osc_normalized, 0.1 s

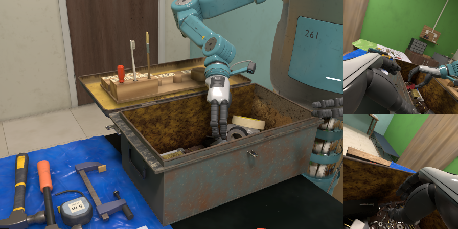R 513 -27 900, 11 27 -96, 81 53 24, 30, tips 15 25 124, 21 69 125, 4 69 125. L 377 159 1004, 1 -92 -39, -99 4 -12, 96, tips 15 12 123, 21 -106 124, 4 -106 125. Base. Camera 1089 452 1321, -58 -68 -45, -77 64 2

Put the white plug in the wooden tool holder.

[-0.052, 0.015, -0.073, -0.046, 0.057, -0.009, 0.38, 0.000, 0.000, 0.000, 0.000, 0.000, 0.000, 0.000, 0.000, 0.000, 0.000, 0.000, 0.000, 0.000, 0.000, 0.000, -1.00, 0.000, 0.000, 0.000, 0.000, 0.000, 0.000, 0.000, 0.000, 0.000, 0.000, 0.000, 0.000]
